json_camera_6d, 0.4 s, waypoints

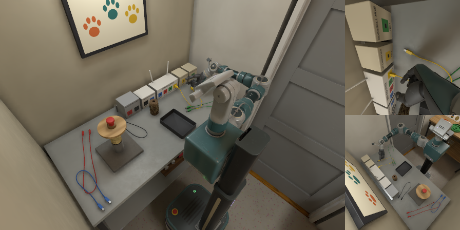R 108 -246 1394, -99 14 5, 12 53 84, 13, tips 15 27 125, 15 67 125, 7 43 74, -10 40 66, -21 39 60. Base. Camera 961, 2 -69 -73
{"arm": {"position": [0.108, -0.246, 1.394], "rotation": [-0.092, -0.833, 0.546, 0.120, 0.535, 0.836], "gripper": 0.013, "thumb": [0.015, 0.027, 0.125], "index": [0.015, 0.067, 0.125], "middle": [0.007, 0.043, 0.074], "ring": [-0.010, 0.040, 0.066], "little": [-0.021, 0.039, 0.060]}, "base": [0.000, 0.000, 0.000]}

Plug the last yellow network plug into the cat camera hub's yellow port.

{"arm": {"position": [0.132, -0.261, 1.393], "rotation": [-0.085, -0.889, 0.451, 0.387, 0.388, 0.837], "gripper": 0.013, "thumb": [0.015, 0.026, 0.124], "index": [0.015, 0.068, 0.126], "middle": [0.007, 0.043, 0.075], "ring": [-0.010, 0.040, 0.066], "little": [-0.022, 0.039, 0.059]}, "base": [0.000, 0.000, 0.000]}
